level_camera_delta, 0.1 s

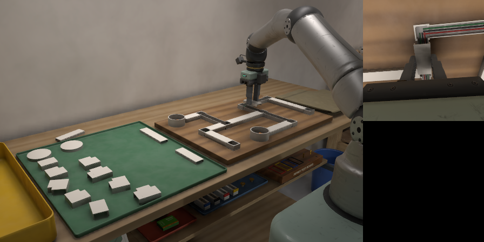R 282 408 1259, 1 100 0, 78 0 62, 29. Camera 477, 0 37 93, 100 -1 0

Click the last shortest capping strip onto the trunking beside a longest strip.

R500506499500500500491
